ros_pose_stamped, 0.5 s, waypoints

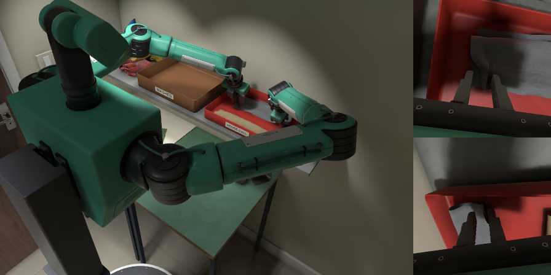R 743 -256 1189, 50 0 -87, -87 0 -50, 20. L 747 -32 1180, 35 0 -94, 0 -100 1, 30. Base. Camera -263 -590 1960, 61 44 -66, 60 -80 3
right_pose: {position: {x: 0.7426, y: -0.2565, z: 1.1890}, orientation: {x: -0.682, y: 0.685, z: -0.180, w: 0.182}}
right_gripper: {position: 0.0197}
left_pose: {position: {x: 0.7470, y: -0.0321, z: 1.1802}, orientation: {x: 0.985, y: 0.002, z: 0.175, w: 0.003}}
left_gripper: {position: 0.0301}
base: {forward: 0.0000, left: 0.0000, turn_left: 0.000}

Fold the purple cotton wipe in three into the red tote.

right_pose: {position: {x: 0.7010, y: -0.2547, z: 1.1945}, orientation: {x: -0.702, y: 0.706, z: -0.057, w: 0.074}}
left_pose: {position: {x: 0.7187, y: -0.0298, z: 1.2462}, orientation: {x: 0.989, y: 0.001, z: 0.150, w: 0.001}}
left_gripper: {position: 0.0300}
base: {forward: -0.0001, left: 0.0000, turn_left: 0.000}
